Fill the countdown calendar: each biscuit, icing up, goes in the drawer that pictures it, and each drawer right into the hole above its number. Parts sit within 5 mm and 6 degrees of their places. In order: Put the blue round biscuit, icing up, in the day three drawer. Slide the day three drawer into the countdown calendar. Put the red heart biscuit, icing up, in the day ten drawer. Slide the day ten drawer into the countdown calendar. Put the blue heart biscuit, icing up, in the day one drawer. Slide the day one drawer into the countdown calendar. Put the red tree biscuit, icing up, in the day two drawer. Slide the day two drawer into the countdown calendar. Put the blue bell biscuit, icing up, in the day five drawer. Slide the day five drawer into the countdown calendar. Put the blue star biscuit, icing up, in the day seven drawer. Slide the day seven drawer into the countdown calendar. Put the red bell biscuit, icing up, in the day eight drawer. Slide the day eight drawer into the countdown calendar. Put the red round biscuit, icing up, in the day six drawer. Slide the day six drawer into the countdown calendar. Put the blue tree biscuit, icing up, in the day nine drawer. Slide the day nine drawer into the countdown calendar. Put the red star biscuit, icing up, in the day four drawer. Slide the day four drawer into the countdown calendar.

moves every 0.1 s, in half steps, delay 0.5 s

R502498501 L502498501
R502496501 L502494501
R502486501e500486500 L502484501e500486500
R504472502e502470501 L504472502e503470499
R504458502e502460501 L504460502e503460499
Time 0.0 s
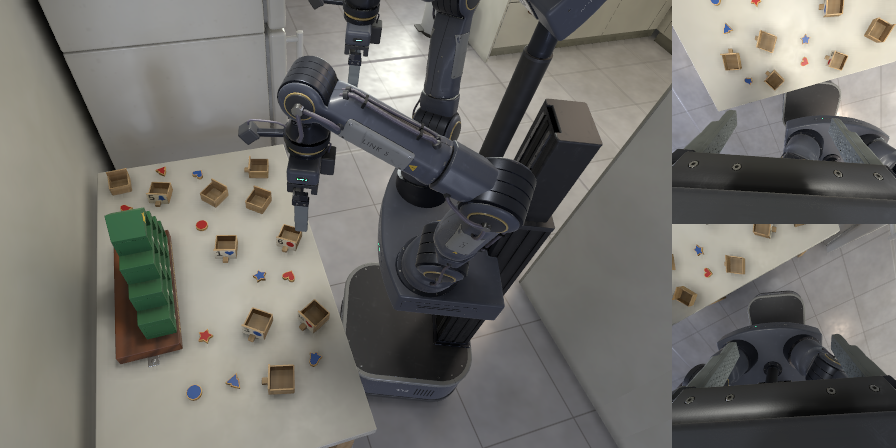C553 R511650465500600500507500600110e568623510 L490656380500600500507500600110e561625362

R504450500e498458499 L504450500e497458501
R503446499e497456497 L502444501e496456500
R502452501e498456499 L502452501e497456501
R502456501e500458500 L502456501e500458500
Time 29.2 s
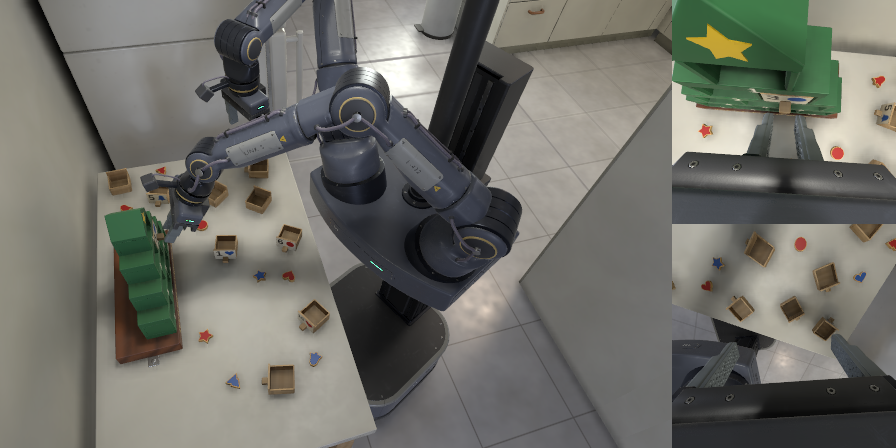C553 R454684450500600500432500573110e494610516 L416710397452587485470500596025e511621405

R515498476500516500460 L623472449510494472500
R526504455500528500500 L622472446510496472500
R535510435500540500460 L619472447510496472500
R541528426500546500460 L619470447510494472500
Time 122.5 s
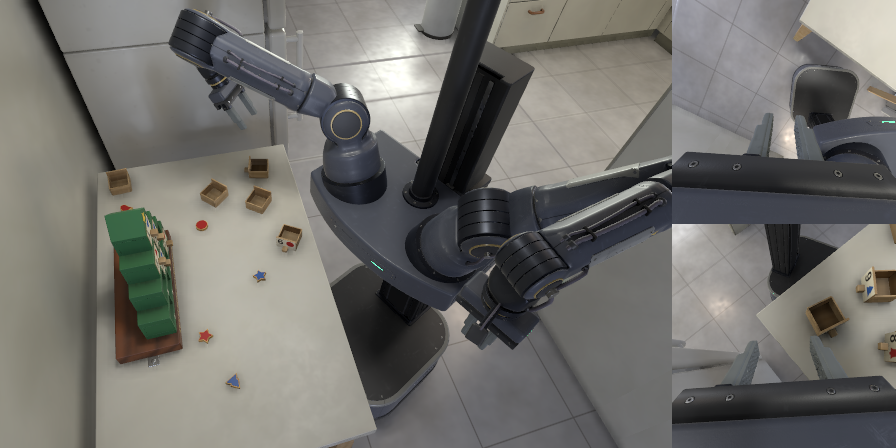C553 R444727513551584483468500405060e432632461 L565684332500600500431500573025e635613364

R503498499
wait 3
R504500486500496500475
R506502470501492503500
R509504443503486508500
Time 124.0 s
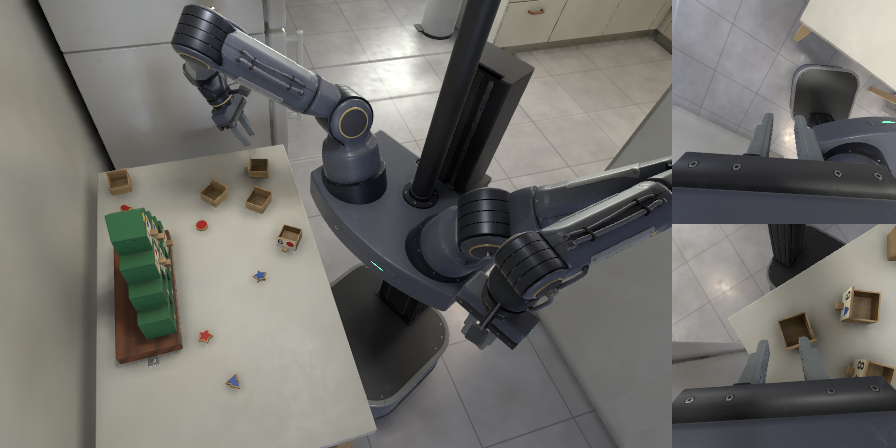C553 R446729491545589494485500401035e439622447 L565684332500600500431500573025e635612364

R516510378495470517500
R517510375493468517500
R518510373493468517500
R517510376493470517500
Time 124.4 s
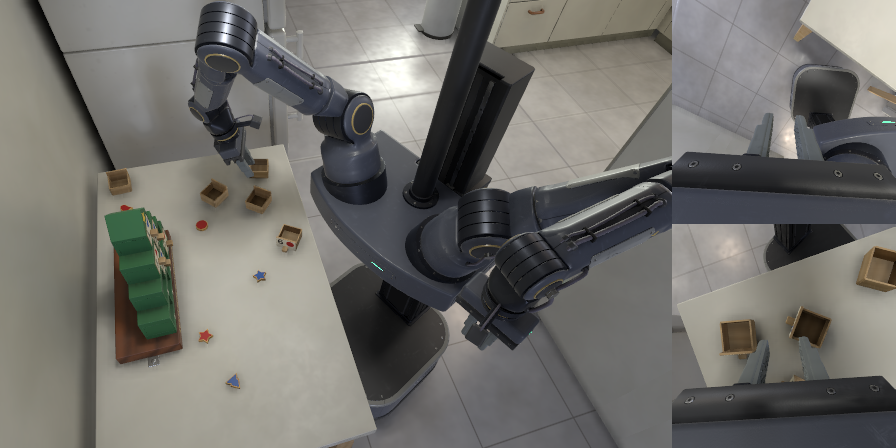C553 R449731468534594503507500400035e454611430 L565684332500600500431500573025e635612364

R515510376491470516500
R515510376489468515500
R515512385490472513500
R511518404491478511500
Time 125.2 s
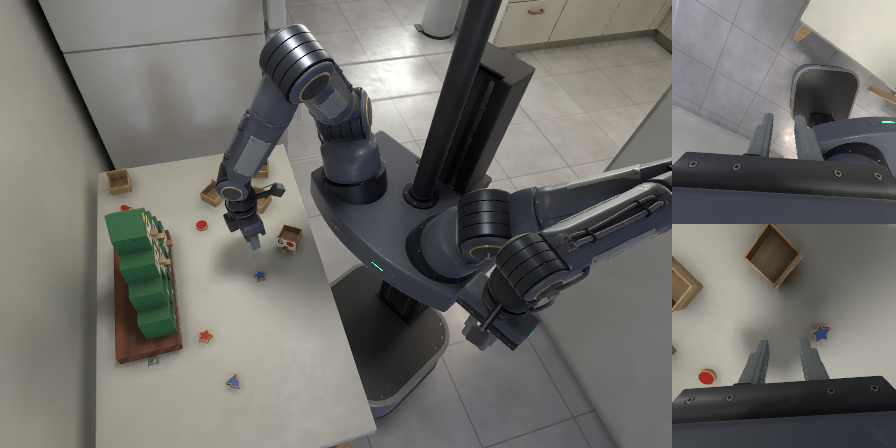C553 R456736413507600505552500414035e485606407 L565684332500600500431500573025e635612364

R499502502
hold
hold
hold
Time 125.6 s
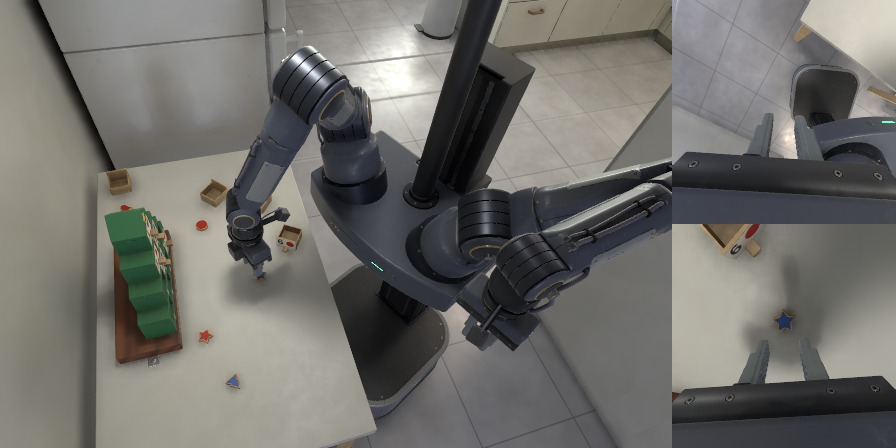C553 R458740396500600501562501422035e490610400 L565684332500600500431500573025e635613364

hold
R498498504
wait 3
R501508503
R501518503
R501530503
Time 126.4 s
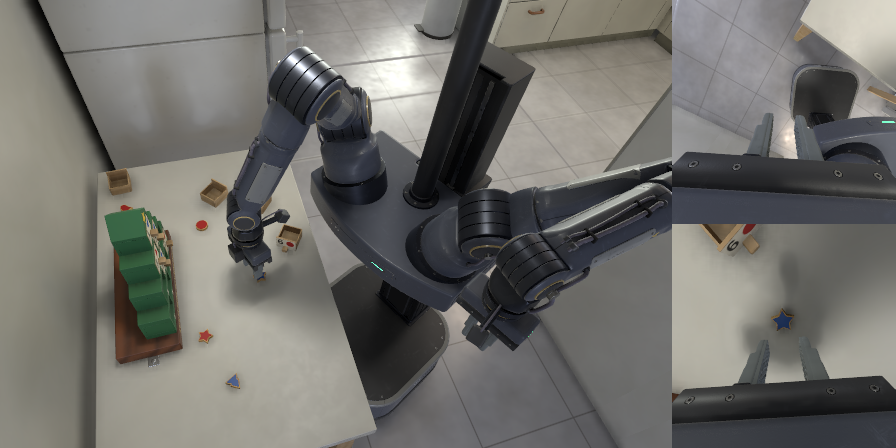C553 R458742396500600500563500423035e488611400 L565684332500600500431500573025e635613364

R501536503
R501538503
R499532502500500500497
R501524503
R501514503
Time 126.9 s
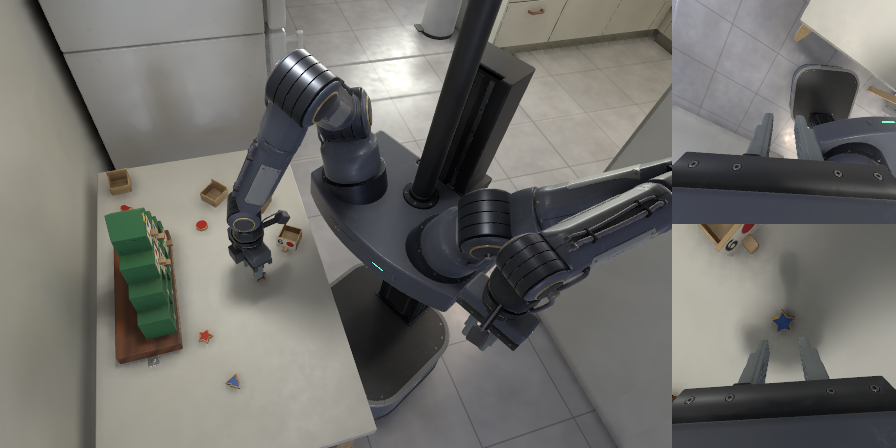C553 R458743396500600500563500423035e487612400 L565684332500600500431500573025e635613364

R501506503
hold
R499500502500500500497
hold
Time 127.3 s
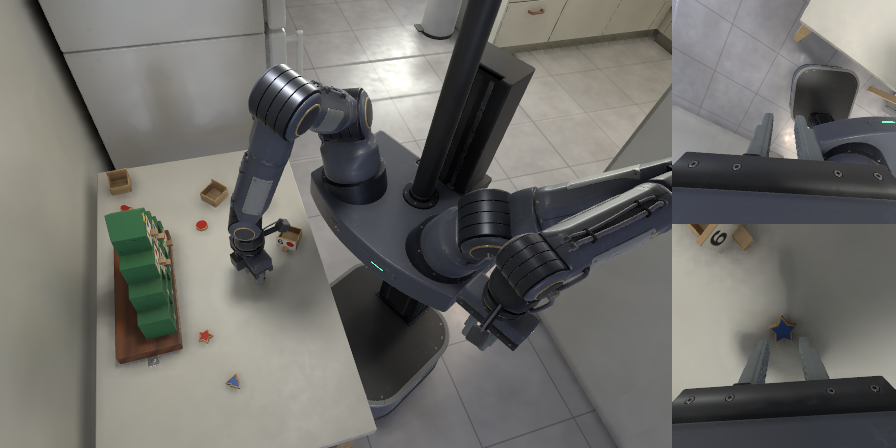C553 R458751396500600500563500422035e480617397 L565684332500600500431500573025e635613364

R501498503500500500497
hold
R501498503500500500497
hold
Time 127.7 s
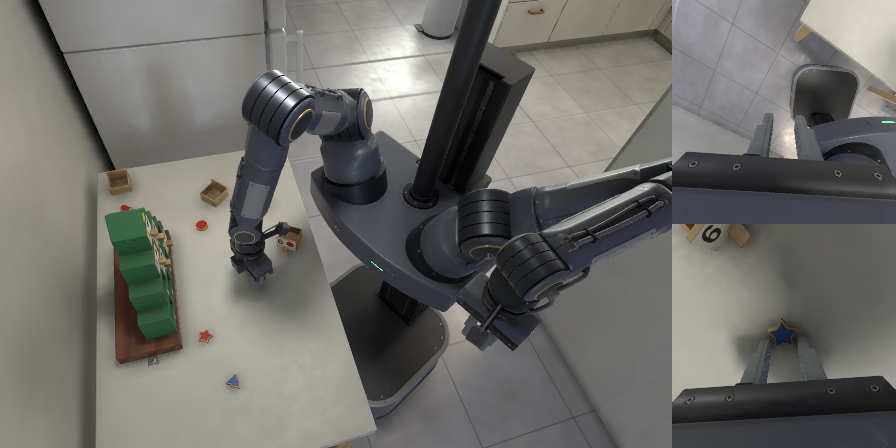C553 R458753396500600500563500422032e478619397 L565684332500600500431500573025e635613364

hold
R499492502
R498480504
R500462504
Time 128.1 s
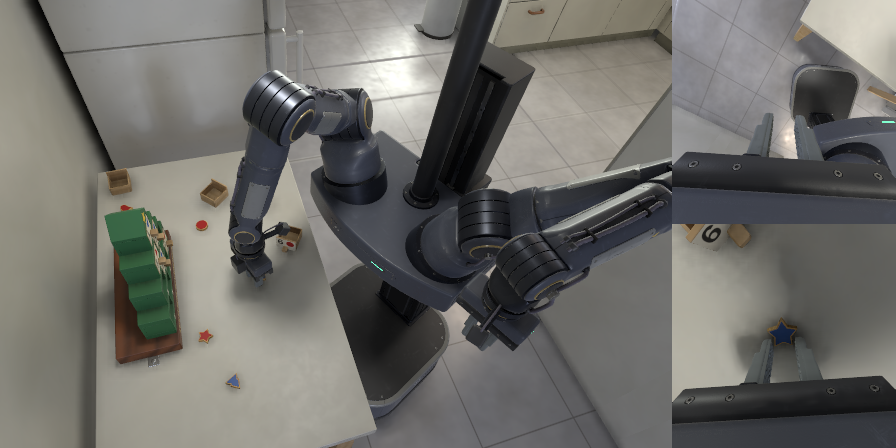C553 R458753396500600500563500423026e478619397 L565684332500600500431500573025e635613364

R501446507498502499500e535460524
R499442522498506499500e527454533
R496450544500508500500e513456541
R492466575500514500500
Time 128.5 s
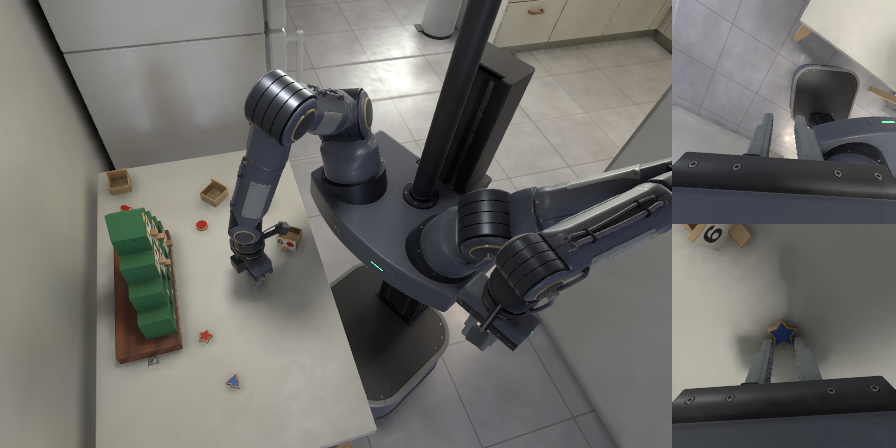C553 R458752396500600501563500422025e479619397 L565684332500600500431500573025e635613364

R488480602500518500500
R486492618500522500500
R484498626500524500500
R485500629500526500500
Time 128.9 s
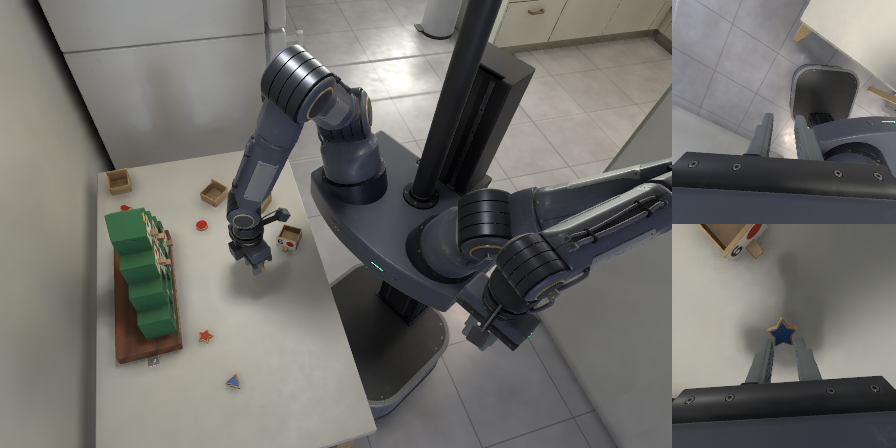C553 R458741399500600500561500421025e485611401 L565684332500600500431500573025e635613365

R487500632502526501500
R487500630502524501500
R487500625500524500500
R486500627500524500500
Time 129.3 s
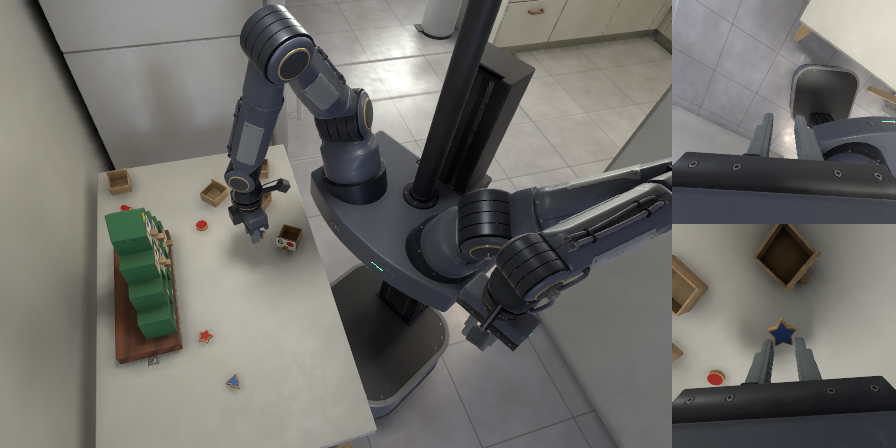C553 R456738421500600499549499413025e476604416 L565684332500600500431500573025e635613364

R485502629503526499500
R486504623503524499500
R486506618502524501500
R491510596500518500500
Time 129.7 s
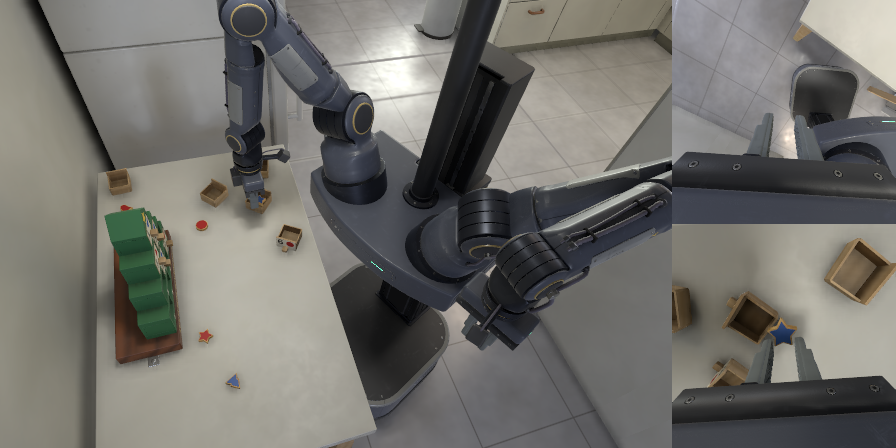C553 R453738448500600499532499405025e461601441 L565684332500600500431500573025e635613364

R494516569500514500500
R497516538
R499514517
hold
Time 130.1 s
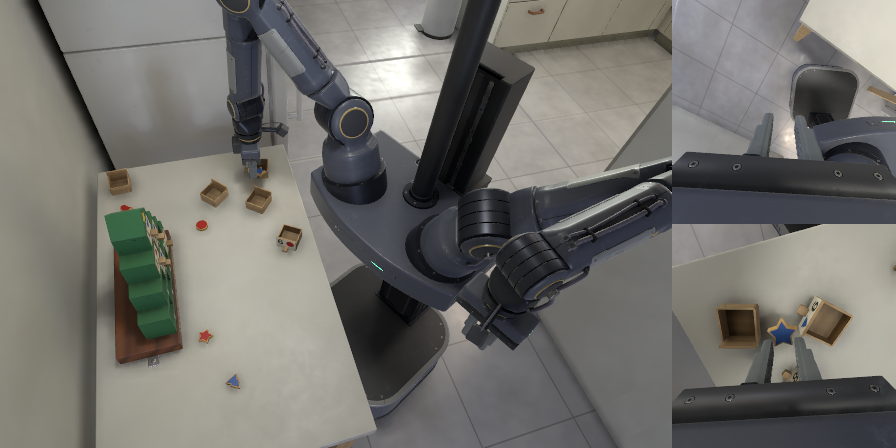C553 R450738472500600500516500401025e457602461 L565684332500600500431500573025e635613364

R500502500
hold
R501500498500502500500
hold
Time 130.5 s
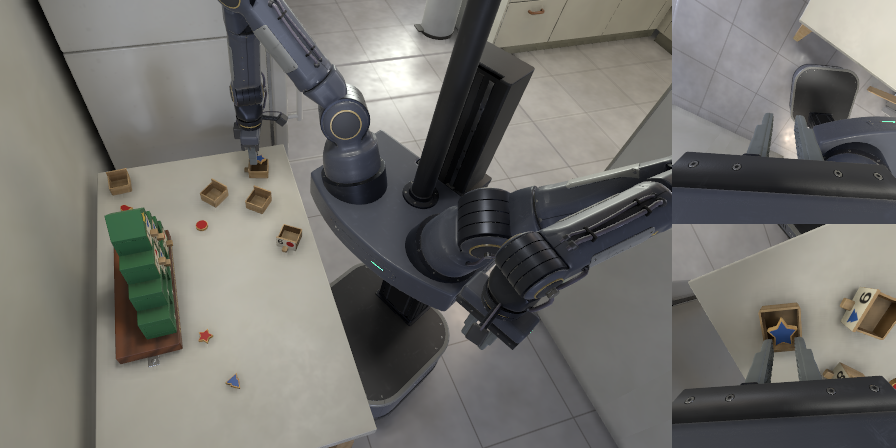C553 R448741488500600499505499400025e454606472 L565684332500600500431500573025e635613364

hold
hold
hold
hold
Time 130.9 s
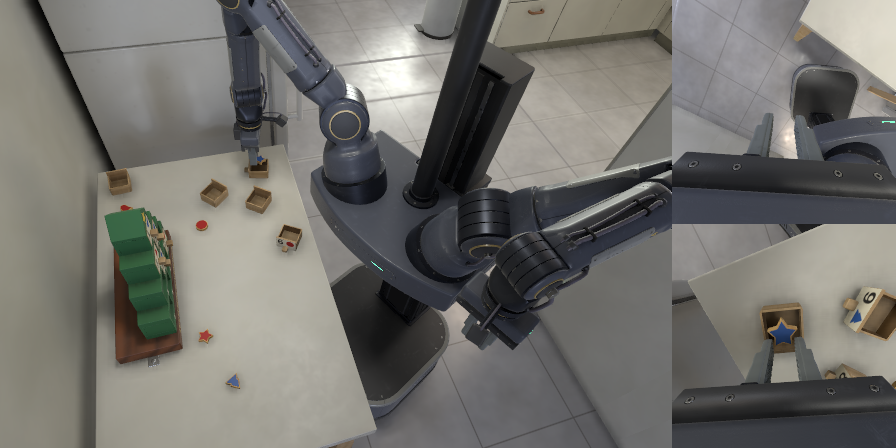C553 R448742489500600500505500400025e453607473 L565684332500600500431500573025e635613364

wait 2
R503500499
R502504501500498500500
R500506500
R499508502
R499510502
R499510502
R500510500
R502510501
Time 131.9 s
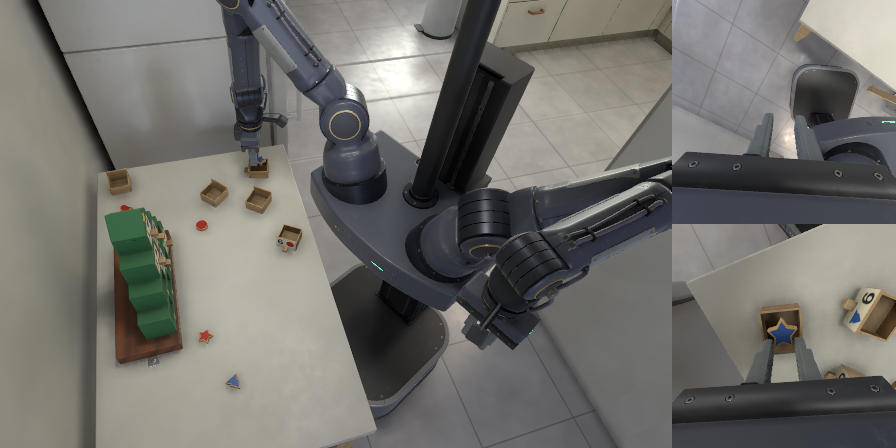C553 R448743488500600500505500400025e453607473 L565684332500600500431500573025e635613364

R502510501
R500508500
R500508500
R500510500
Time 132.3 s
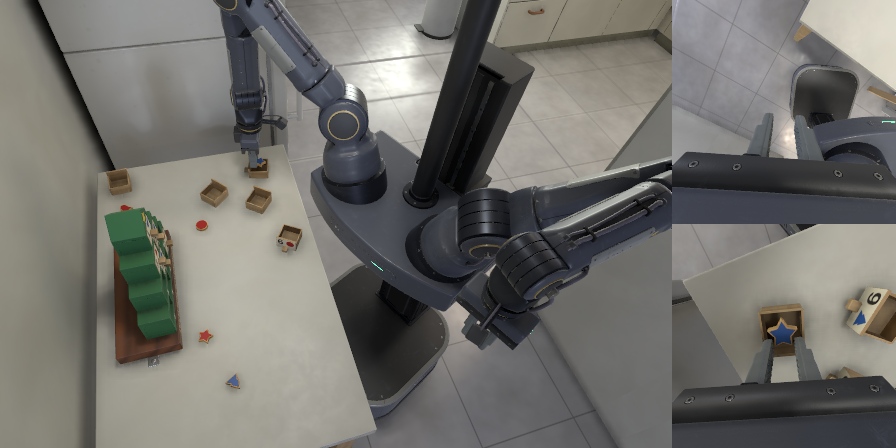C553 R448745488500600500506500400025e452609475 L565684332500600500431500573025e635613364

R502510501
R502510501
R500510500
R500508500
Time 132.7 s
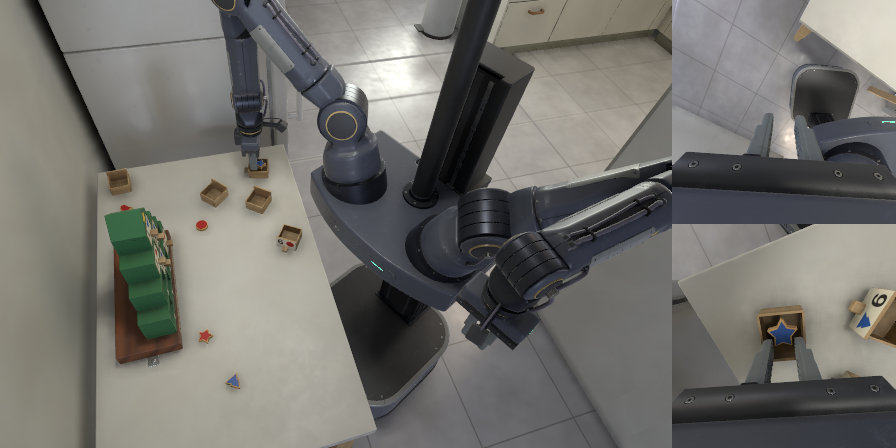C553 R448747489500600500505500400025e451611477 L565684332500600500431500573025e635613364

R500504500500500500505
hold
R502500501
R502500501
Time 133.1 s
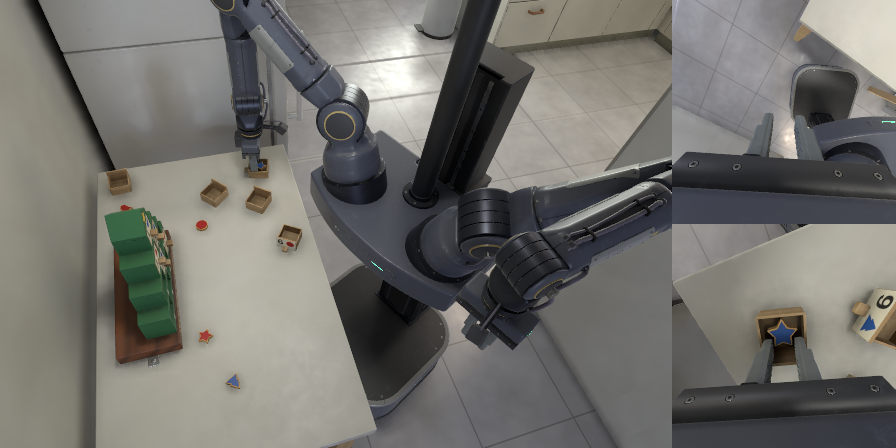C553 R448749489500600500505500400025e450613480 L565684332500600500431500573025e635613364

hold
hold
R502500501502500501497
hold
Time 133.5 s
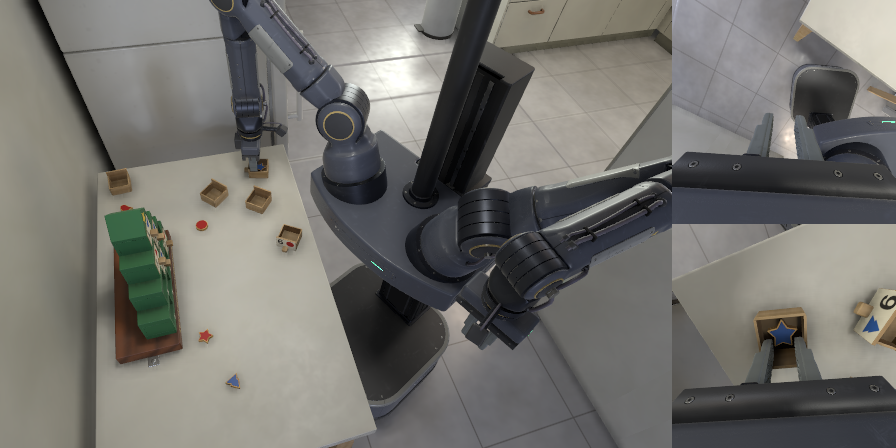C553 R448751488500600500506500400026e449614481 L565684332500600500431500573025e635613364

hold
R500500500500498500496
hold
R500500500500500500500
hold
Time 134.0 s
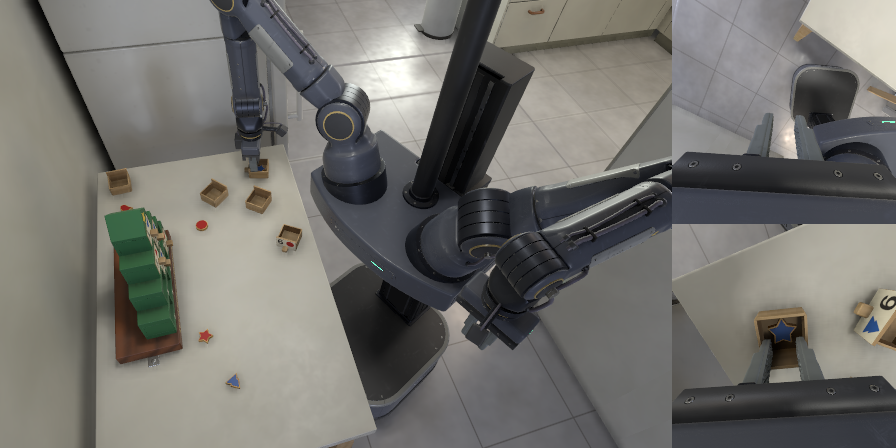C553 R448751488500600500506500400028e449614482 L565684332500600500431500573025e635613364

hold
R500492500
R500486500
R500474500
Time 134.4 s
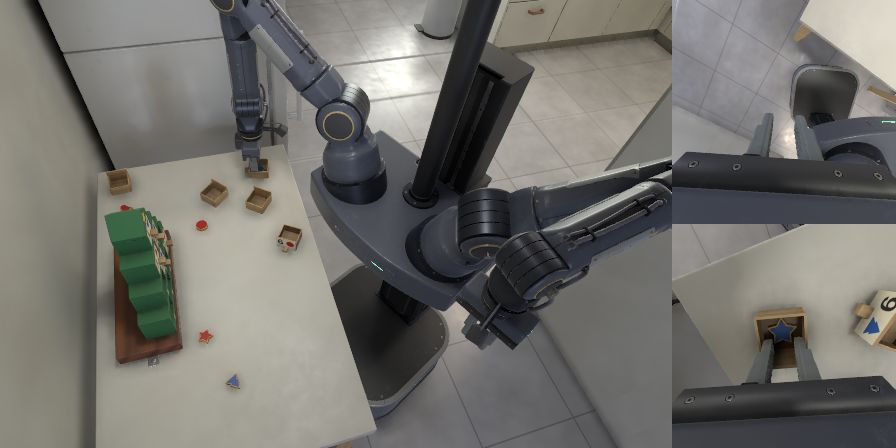C553 R448751488500600500506500400024e449614482 L565684332500600500431500573025e635613364

R502464501
R500458500499500497500e521468452
R498456499501500494506e516472439
R490466498501500483500
R481476498500500470500
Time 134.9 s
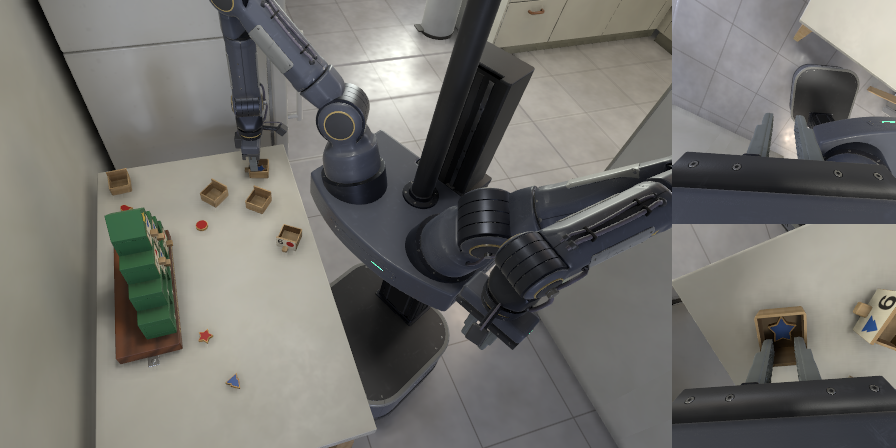C553 R448749488500600500506500400024e449613480 L565684332500600500431500573025e635613364

R473488501503500453500
R467498501506500446500
R472512499505500452500
R483518499503500462500
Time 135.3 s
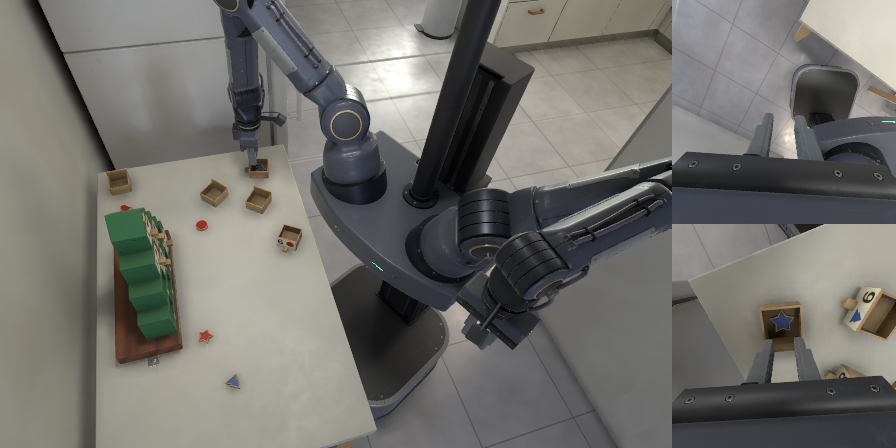C553 R448741488502600500506500400024e453607469 L565684332500600500431500573025e635613364

R494520499499500478500
R500518500500500491500
R504508502499500497500
R503502499
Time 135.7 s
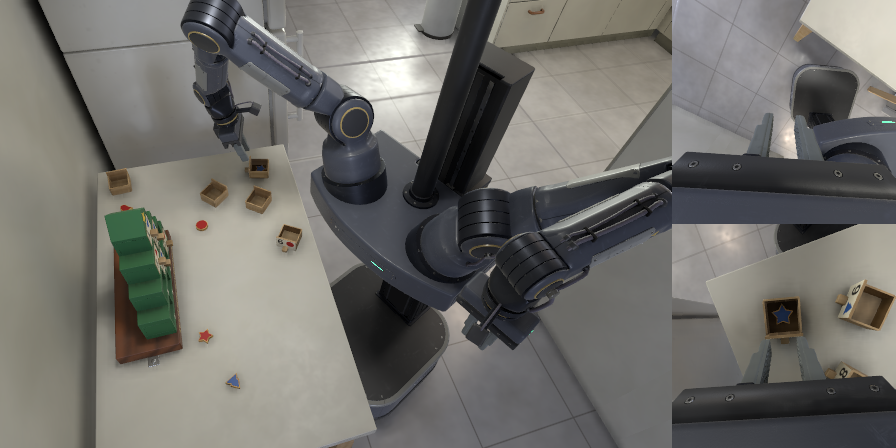C553 R442738488532595502506500400030e442618447 L565684332500600500431500573025e635613365

hold
hold
R504506502
R506514502
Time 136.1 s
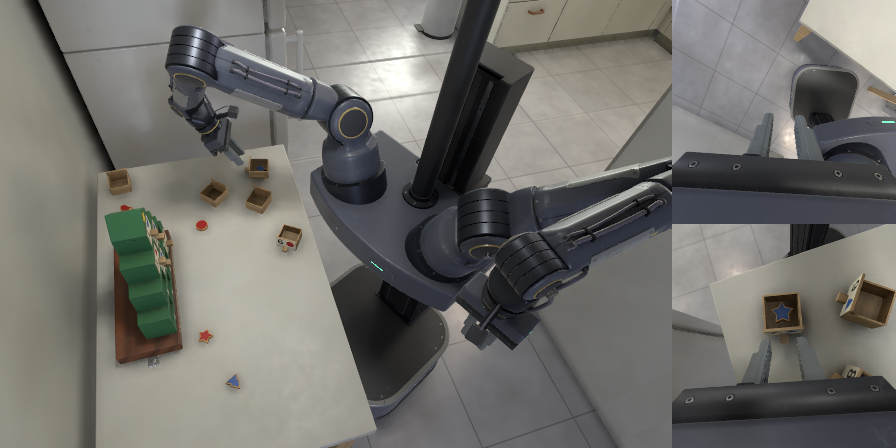C553 R439742488550587503506500400030e434630443 L565684332500600500431500573025e635613364

R510526502
R511536500
R508538501
R506532501
